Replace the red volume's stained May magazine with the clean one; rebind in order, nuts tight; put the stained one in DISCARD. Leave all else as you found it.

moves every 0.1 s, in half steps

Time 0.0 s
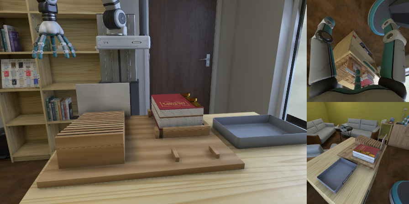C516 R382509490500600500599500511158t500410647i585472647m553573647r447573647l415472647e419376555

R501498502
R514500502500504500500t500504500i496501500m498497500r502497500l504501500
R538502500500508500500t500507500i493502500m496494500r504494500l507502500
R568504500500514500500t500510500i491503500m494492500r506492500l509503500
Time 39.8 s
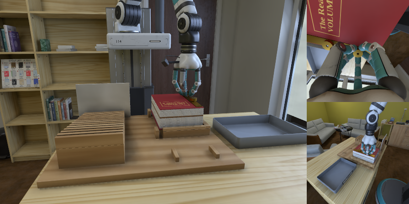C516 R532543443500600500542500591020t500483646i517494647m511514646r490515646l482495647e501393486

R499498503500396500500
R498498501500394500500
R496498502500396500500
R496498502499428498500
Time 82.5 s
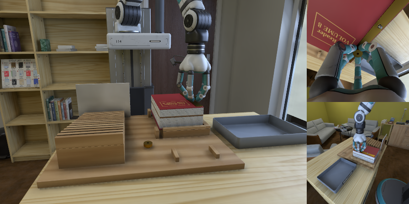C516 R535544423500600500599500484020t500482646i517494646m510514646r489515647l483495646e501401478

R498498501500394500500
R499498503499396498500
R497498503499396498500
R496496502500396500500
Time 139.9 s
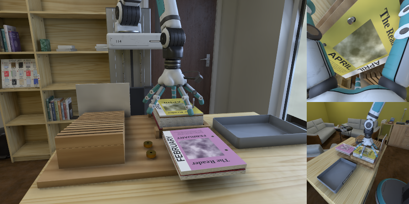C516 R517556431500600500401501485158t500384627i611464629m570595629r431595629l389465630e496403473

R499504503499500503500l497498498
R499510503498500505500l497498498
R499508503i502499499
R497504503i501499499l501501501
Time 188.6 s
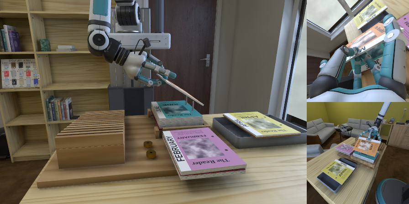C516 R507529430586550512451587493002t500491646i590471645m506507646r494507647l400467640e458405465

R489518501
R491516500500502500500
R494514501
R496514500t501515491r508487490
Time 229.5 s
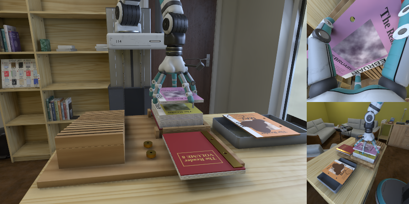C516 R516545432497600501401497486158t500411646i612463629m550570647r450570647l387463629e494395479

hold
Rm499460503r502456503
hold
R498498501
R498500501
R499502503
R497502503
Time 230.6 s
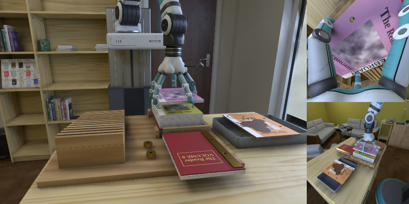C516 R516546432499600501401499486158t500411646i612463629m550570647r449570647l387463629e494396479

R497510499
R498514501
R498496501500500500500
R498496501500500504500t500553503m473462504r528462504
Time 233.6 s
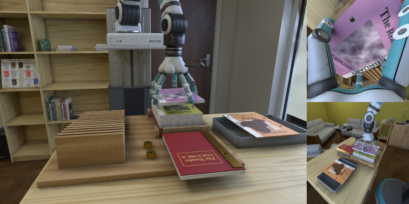C516 R517546430499600500401499486152t500412646i612464629m542570649r458571648l388464630e494396479

R495494504500500504500
R494490507
hold
R496494502501498502500m485458503r516457503
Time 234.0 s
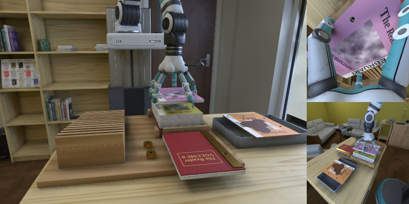C516 R516545431497600500401497486152t500412646i612464629m542570649r457571648l388464630e494395479

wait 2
Rm487458502r515457503
hold
R499498503
R499502503t500553503m488458503r514456503
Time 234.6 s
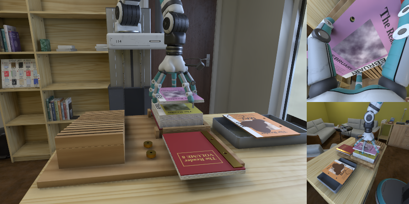C516 R516545431496600501401497486152t500412646i612464629m542569649r457570648l388464630e494395479

R498504501
R498502501
R496502502m489457502r513456503
R496502502
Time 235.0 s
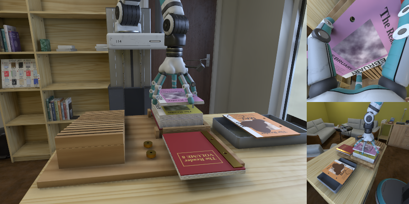C516 R516546431496600501401497486152t500411646i612464629m542569649r457570648l388464630e494396478

R498502501
R498502501m490457503r512456503
R498502501
R498504501
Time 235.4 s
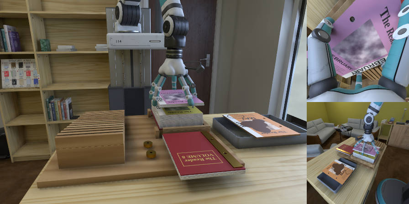C516 R516547431496600501401497486152t500411646i612463629m542569649r457570648l388464630e495397478

R498506501m491457502r511456503
R497508503
R497508503
R498508501
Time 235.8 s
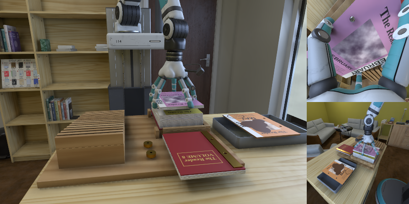C516 R516550431496600501401497486152t500411646i612463629m543569649r457570648l388464630e495399477

R498506501m492457503r509456503
R499506503
R497508503
R496508502
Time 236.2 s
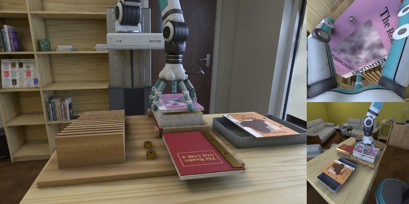C516 R516552431496600501401497486152t500411646i612463629m543569649r456570648l388464630e496400475

R496508502
R499508503m493457503r508456503
R499506503
hold
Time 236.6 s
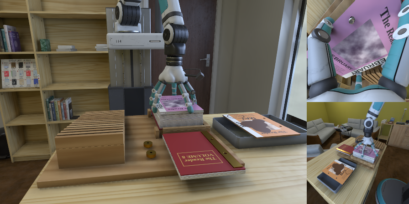C516 R516554431497600500401497486153t500411646i612463629m543570649r456570648l388464630e496401475

hold
R496502502500500500500t500549504i494502505m493460503r509460503
Rt500544505m498466504r503467504
Rt500522504i496501503m501480503r501480503l504501503
Rt500496497i499500501m513507495r488507495l502500501
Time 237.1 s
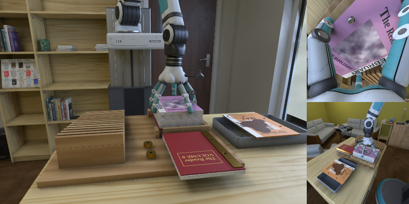C516 R516554431497600500401497486154t500410646i612463629m543570649r455570648l388464629e496402474

Rt500480488i500500499m522524483r481520486l500500499
Rt500478487m521523484r477526481
Rt500480487m516520484r484520484
Rt500490492i501500499
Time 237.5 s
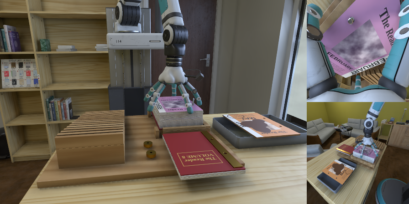C516 R516554431497600500401497486158t500389633i611464630m565592634r434593632l387464629e496402474

Rt500494495
Rt500497497m502501498l500499500
R498492501i502499499
R498470501
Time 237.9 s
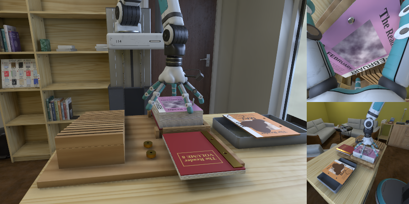C516 R516554431496600500401497486158t500383627i613464629m569596629r431596629l387463628e496401475

R501448493
R505442463i499500501
R508450430
R511472405
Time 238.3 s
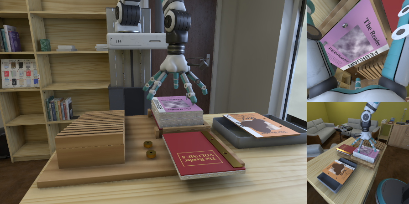C516 R517544425497600500401497486158t500383627i614463628m569596629r431596629l387463628e494398477

R516490390
R515498383499500498500
R516498385
R515498388
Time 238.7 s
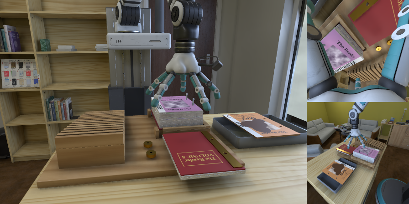C516 R521542397497600501401497486158t500383627i613463629m569596629r431596629l387463629e494410467

R516498390
R514504397497498499500
R512510406
R509532432497500497500
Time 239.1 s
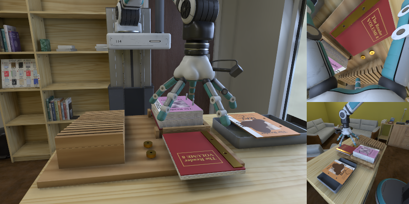C516 R525544375497600501401497485158t500383627i613463629m569596629r431596629l387463629e495430458

R505556463
R500564485
R498556496
R498536501
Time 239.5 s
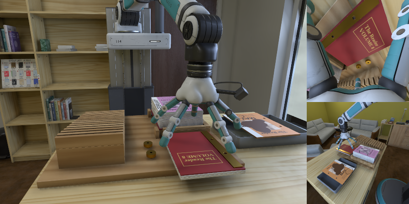C516 R526557369498600500401498485158t500383627i613463629m570596629r431596629l387463629e495446454

hold
hold
R499498503500500500500
hold
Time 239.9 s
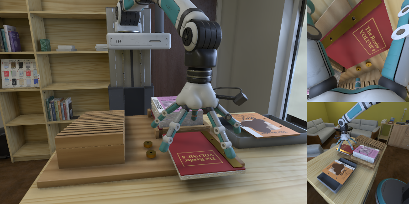C516 R526558369498600500401498485158t500383627i613463629m570596629r431596629l387463629e496448454

hold
hold
R497512503
R497528503499500498500
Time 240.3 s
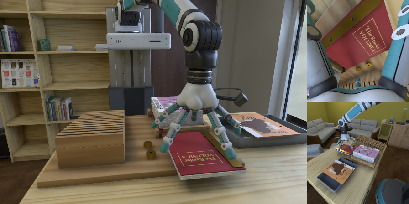C516 R526560369498600500401498485158t500383627i613463629m570596629r431596629l387463629e496449454

R497538503
R497536503499500498500
R498530505
R499522503
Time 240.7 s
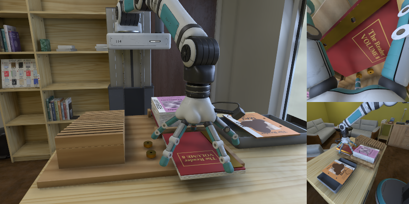C516 R526567370499600500401499485158t500383627i613463629m570596629r431596629l387463629e496455454

hold
R497502503
Rl501501501
Ri498501500
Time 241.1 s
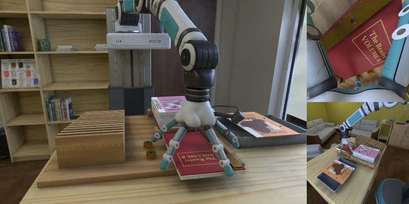C516 R526570370499600500401499485158t500383627i614463628m570596629r431596629l386463628e496457454

Ri501500499
Rt500504503i499500500m498497503r502497503
Rt500512510i499500501m493490509r507490509
Rt500519515i499500501m488484514r512482515l499500500
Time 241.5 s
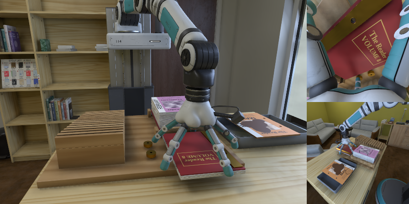C516 R526570370499600500401499485158t500385629i613463628m569594630r432595630l386463628e496457454

Rt500519514i499500501m488484513r513481514l501500501
Rt500516510m489485510r510485510
hold
Rl502500502
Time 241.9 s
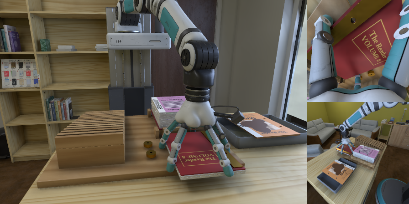C516 R526570370499600500401499485158t500408645i614463628m555575645r445575645l386463628e496457454

Rm498497502r502497502
Rt500510504m494492504r506492504
Rt500530507i497501503m484477507r516478507l505502504
Rt500549506i495502505m474463507r526464507l506502505
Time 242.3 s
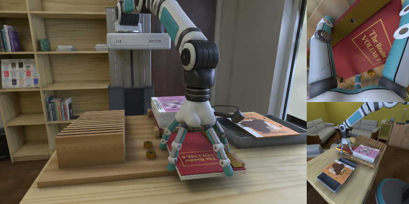C516 R526569370499600500401499485158t500409646i613463628m553574646r447574646l387463628e496457454

Rt500554503i494502506m473459505r528459505l506502505
Rt500553502i494502505m477459504r523459504l506502505
Rm481459504r518459504
Ri494502505m483458504r516458504
Rm484457504r515458504
Rm485457504r514457504
Rm486456503
Rm487456503r513457503
R497500503m488456503r512457503
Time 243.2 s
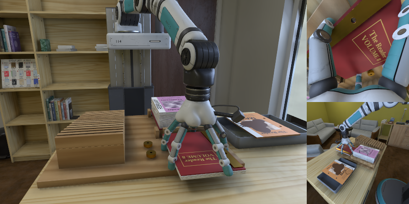C516 R526569370499600500401499485154t500412647i612464629m545571648r454571648l388464629e496457454

R497490503
R499474503m490457503r510457503
R498450501r509457503
R498432501m491457503r508457503
